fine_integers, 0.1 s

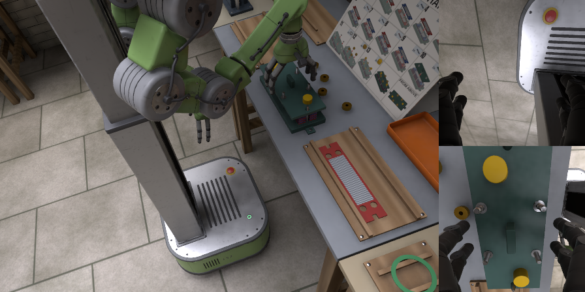R 355 -56 885, 0 -1 -100, -100 1 0, 113, tips 18 -65 147, 18 64 147, -18 64 147, -18 -65 147. L 66 215 525, -24 12 -96, -2 -99 -12, 126, tips 18 74 147, 18 -74 147, -18 -74 147, -18 74 147. Base. Camera 21 -769 1601, 7 62 -78, 94 -30 -15
35534,-5595,88461,22043,-22302,95,11315,1796,-6477,14666,1842,6438,14694,-1842,6423,14712,-1842,-6531,14653,6611,21477,52545,-29934,2,3723,12610,1842,7400,14657,1842,-7406,14655,-1842,-7405,14655,-1842,7407,14654,0,0,0

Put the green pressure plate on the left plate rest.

35555,-5541,86799,22129,-22308,54,11329,1801,-6472,14669,1842,6472,14686,-1842,6458,14704,-1842,-6478,14725,6591,21476,52543,-29932,-1,3706,12610,1842,7400,14658,1842,-7408,14654,-1842,-7408,14654,-1842,7407,14654,8,-3,0
